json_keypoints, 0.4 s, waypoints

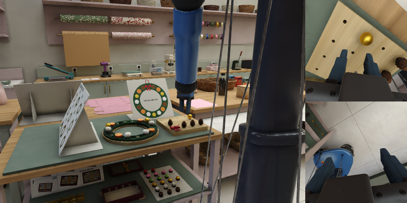R 554 -414 211, 0 0 -100, 0 -100 0, 94. L 546 103 100, 0 1 -100, -74 -67 -1, 36. Base. Camera -683 404 466, 97 -8 -24, -9 -100 -1
{"right": {"points": [554.4, -414.3, 330.5, 554.3, -357.4, 210.5, 554.3, -471.4, 210.6]}, "left": {"points": [546.0, 102.6, 220.5, 525.6, 84.7, 100.3, 567.0, 121.9, 100.7]}, "base": [0.0, 0.0, 0.000]}

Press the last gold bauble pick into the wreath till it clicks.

{"right": {"points": [554.4, -414.4, 330.4, 554.4, -357.5, 210.4, 554.4, -471.5, 210.4]}, "left": {"points": [553.6, 70.2, 210.1, 533.1, 52.2, 90.0, 575.8, 87.9, 90.2]}, "base": [-0.1, -0.1, 0.000]}
